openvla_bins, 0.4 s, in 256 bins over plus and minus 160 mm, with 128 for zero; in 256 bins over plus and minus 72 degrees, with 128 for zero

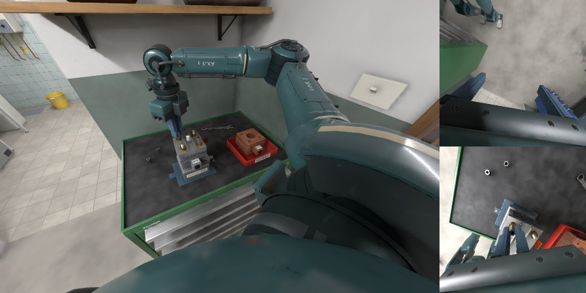R -143 -49 488, 0 74 67, 44 -60 67, 12. L -521 245 8, 0 75 67, -70 48 -53, 110. Base. Head -46 42. Camera 463, 0 -75 -67

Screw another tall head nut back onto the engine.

128 128 128 128 191 185 20 128 128 128 128 128 128 255 128 128 128 128 128
